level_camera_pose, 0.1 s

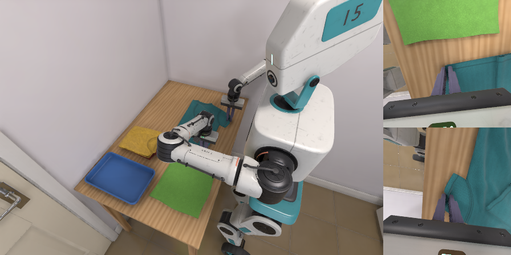R 233 868 869, 0 100 0, -92 0 38, 11. L 57 868 617, 0 100 0, -92 0 38, 8. Base. Camera 1662, -1 74 68, 100 1 0
R558717467500600500408500538011 L514717404500600500408500538008 B500500500

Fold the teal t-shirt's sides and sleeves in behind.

R558718468500600500408500538007 L514718404500600500408499538005
